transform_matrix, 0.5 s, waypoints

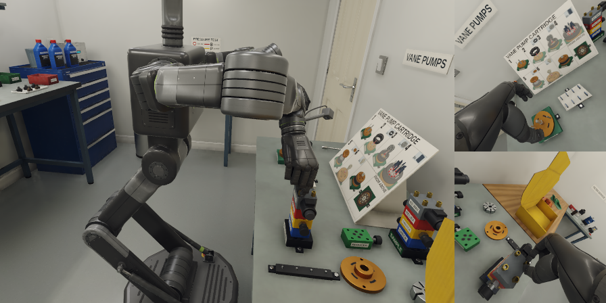R 389 -272 170, 1 0 -100, 25 -97 1, 0, tips 16 37 124, 17 57 125, 7 45 62, -10 43 56, -22 42 51. L 413 190 247, 0 0 -100, -100 2 0, 72, tips 15 -3 125, 23 -90 126, 6 -91 126, -10 -40 66, -22 -39 59. Base. Camera 245 -865 530, -7 91 -41, 99 9 4
right matrix: 0.967 0.253 0.005 0.389 0.253 -0.967 -0.004 -0.272 0.004 0.005 -1.000 0.170; gripper: 0.000; thumb: 0.016 0.037 0.124; index: 0.017 0.057 0.125; middle: 0.007 0.045 0.062; ring: -0.010 0.043 0.056; little: -0.022 0.042 0.051
left matrix: -0.017 -1.000 0.004 0.413 -1.000 0.017 -0.001 0.190 0.001 -0.004 -1.000 0.247; gripper: 0.072; thumb: 0.015 -0.003 0.125; index: 0.023 -0.090 0.126; middle: 0.006 -0.091 0.126; ring: -0.010 -0.040 0.066; little: -0.022 -0.039 0.059
base: 0.000 0.000 0.000

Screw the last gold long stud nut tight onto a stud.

right matrix: 0.827 0.562 0.005 0.390 0.562 -0.827 -0.002 -0.271 0.003 0.005 -1.000 0.171; gripper: 0.004; thumb: 0.016 0.034 0.124; index: 0.017 0.060 0.125
left matrix: -0.017 -1.000 0.004 0.414 -1.000 0.017 -0.001 0.190 0.001 -0.004 -1.000 0.247; gripper: 0.073; thumb: 0.015 -0.002 0.125; index: 0.023 -0.091 0.126; little: -0.021 -0.039 0.059
